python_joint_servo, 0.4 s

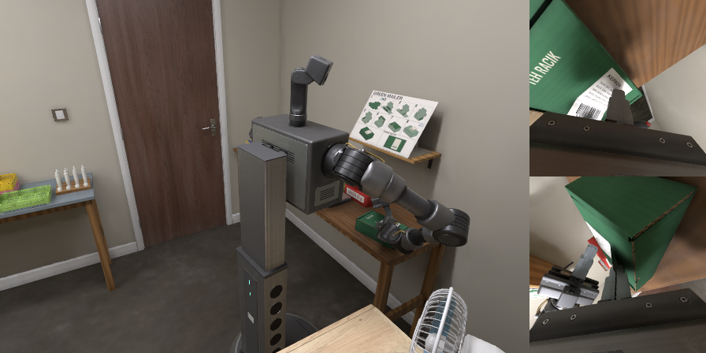R joints 54 42 -120 103 36 -19 -13, 500 -126 87, 65 65 -39, -50 -2 -87, 0. L joints 63 -3 -78 56 -55 -17 -6, 580 -115 96, 14 -47 -87, 63 -64 45, 0. Torso joints 854. Base. Camera -690 -865 928, 52 75 -41, 82 -57 -1
right.servo_j([0.941, 0.726, -2.103, 1.805, 0.631, -0.330, -0.236])
right.gripper.move(0.000)
left.servo_j([1.092, -0.045, -1.357, 0.979, -0.963, -0.296, -0.111])
left.gripper.move(0.000)
torso.move(0.854)
base.move(0.000, 0.000, 0.000)

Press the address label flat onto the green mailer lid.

right.servo_j([0.942, 0.726, -2.102, 1.802, 0.629, -0.329, -0.232])
left.servo_j([1.075, -0.054, -1.373, 0.933, -0.926, -0.280, -0.149])
